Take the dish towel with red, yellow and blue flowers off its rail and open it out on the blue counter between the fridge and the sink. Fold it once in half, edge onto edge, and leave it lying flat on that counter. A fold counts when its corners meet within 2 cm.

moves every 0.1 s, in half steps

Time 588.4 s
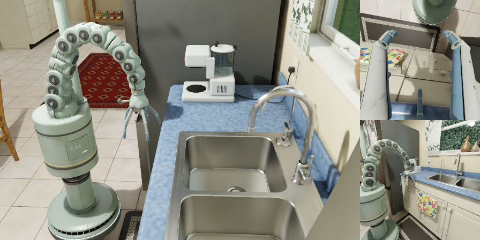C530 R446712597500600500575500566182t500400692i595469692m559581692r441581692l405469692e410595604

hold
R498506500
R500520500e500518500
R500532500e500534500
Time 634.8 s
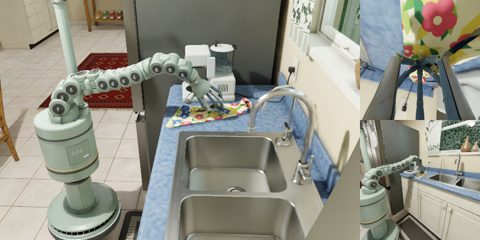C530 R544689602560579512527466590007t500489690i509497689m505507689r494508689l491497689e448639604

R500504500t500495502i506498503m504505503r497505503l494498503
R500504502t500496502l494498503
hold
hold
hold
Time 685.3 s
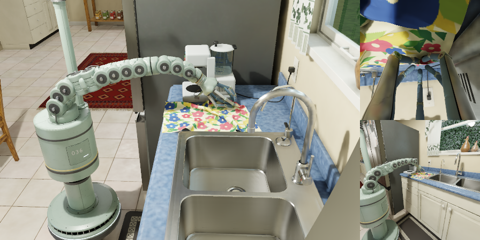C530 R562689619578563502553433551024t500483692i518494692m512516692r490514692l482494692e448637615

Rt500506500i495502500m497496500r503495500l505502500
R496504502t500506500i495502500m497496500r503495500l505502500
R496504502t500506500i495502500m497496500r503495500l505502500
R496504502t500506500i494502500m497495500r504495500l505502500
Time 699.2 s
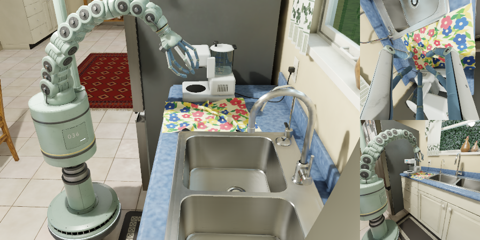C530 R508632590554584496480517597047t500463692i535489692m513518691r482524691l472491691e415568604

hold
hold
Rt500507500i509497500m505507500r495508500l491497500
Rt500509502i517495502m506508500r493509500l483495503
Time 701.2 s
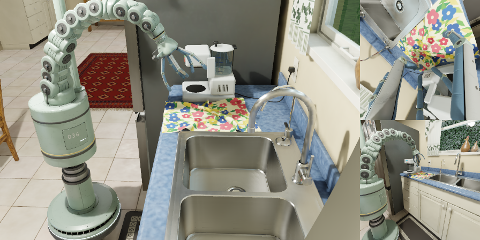C530 R504642592554584496508499600046t500505686i594469690m524533691r476533691l406470691e411568608

R480560509532550502500i505498499l494498499
R482556509532550502500i505498499l494498498
R484556509532550502500i504499499l496499499
R488554509532552500500i503499499l497499499
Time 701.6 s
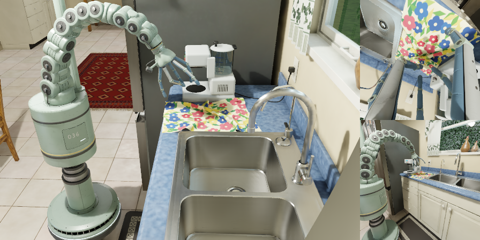C530 R500654594552585497544477587046t500505686i601467689m524533691r476533691l399467689e411571611

R492554506530552499500
R496554508530550501500i501500500
R500552510530550499500
R500552510530552499500
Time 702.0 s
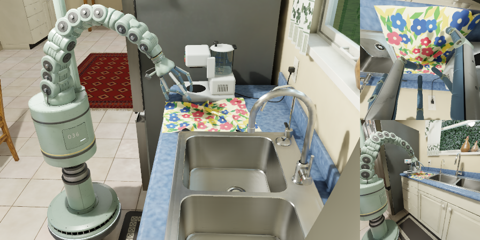C530 R499666596551586497571460558046t500505686i603467688m524533691r476533691l397467688e413576614

R500552510530552499500
R504550508530552499500
R504550508530552499500
R502550506528546499500
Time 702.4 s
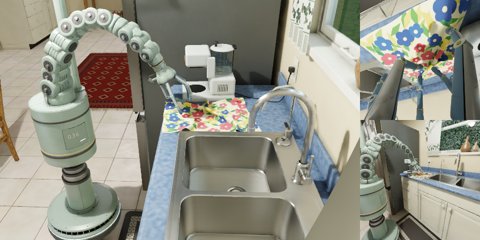C530 R499676597550586496585451517046t500505686i603467688m524533691r476533691l397467688e417582616

R500550502522536499500
R500546500514524499500
R500542500506512500500
R498536502
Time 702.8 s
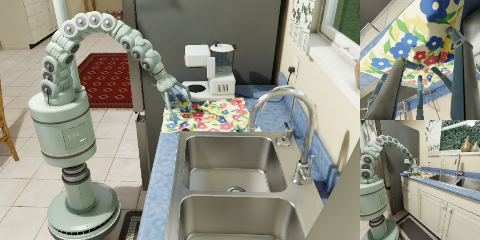C530 R499686598550587496586450495046t500505686i603467688m524533691r476533691l397467688e420587615

R500528502
R500516500
hold
R500502500
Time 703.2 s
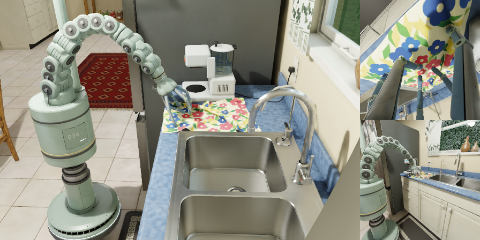C530 R499690598550587497587450494046t500505686i603466688m524533691r476533691l397467688e422589615

hold
hold
Ri499500500
R494502496500498500500i498501501
R484502491500494502500
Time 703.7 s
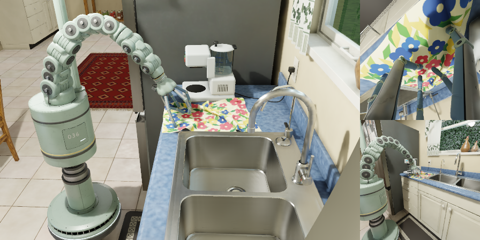C530 R498690597550587497587450495046t500505686i603467688m524533691r476533691l397467688e421589614

R478502489500492502500
R476502489500492502500
R474502489500492504500i501500500
R473504487500492504500
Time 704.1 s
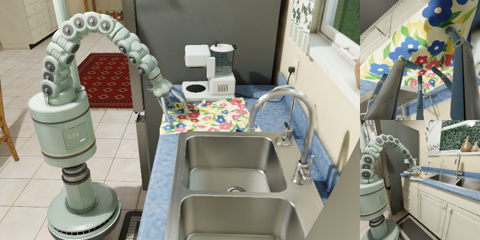C530 R493690595548588500588452500046t500505686i603467689m524533691r476533691l397467688e419586609

R478504489500494504500
R488502495500496502500i499500500
hold
hold
hold
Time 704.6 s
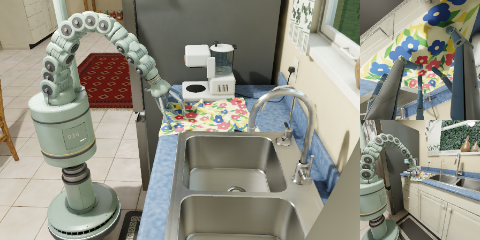C530 R491690594547588501588453503046t500505686i603466688m524533691r476533691l397467688e418585607

hold
R504480498500502500500
R506458498
R510440496496496498500
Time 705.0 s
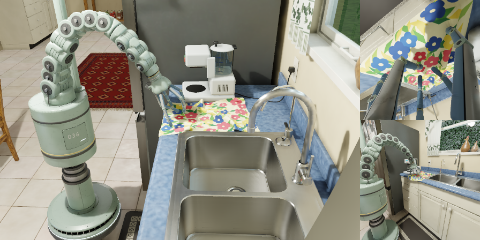C530 R492685594547588501588453502046t500505686i603467688m524533691r476533691l397467688e417583609

R510436494490486500500
R521426487480472499500
R525416483472458499500
R529410477468452497500
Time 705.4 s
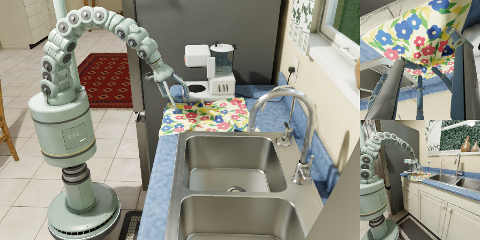C530 R496668591548588497584455530046t500505686i603467688m524533691r476533691l397467688e414577610

R531406473468450497500
R533410474468450498500
R533416476466450498500
R533422480466452498500
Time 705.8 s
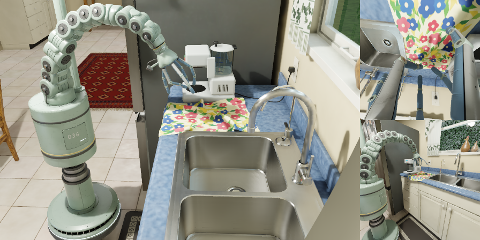C530 R503649586550586494566467568046t500505686i603467688m524533691r476533691l397467688e414572606

R535424480466452496500
R537428480466452496500
R533434482468454498500
R523460489480472499500
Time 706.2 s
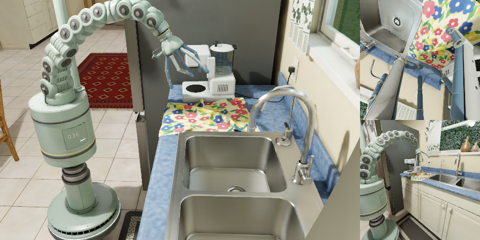C530 R510635581553584491539485591046t500505686i603467688m524533691r476533691l397467688e417571601

R508488494494490500500
hold
hold
hold
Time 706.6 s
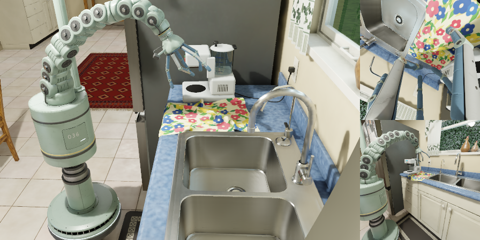C530 R510634581554584491537486592046t500505686i603467688m524533691r476533691l397467688e417572600

hold
hold
R502500502
hold
R502500502
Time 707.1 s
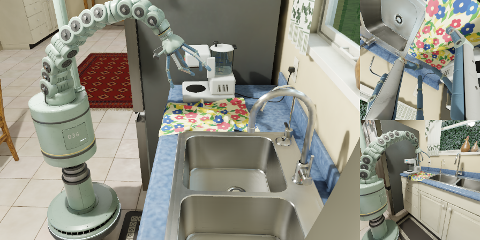C530 R511634581554584491537486592046t500505686i603467688m524533691r476533691l397467688e418572600

hold
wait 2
Rt500489502i494502502l506502502
Rt500490501i483506506l517506506
Rt500489501i483506506l517506506
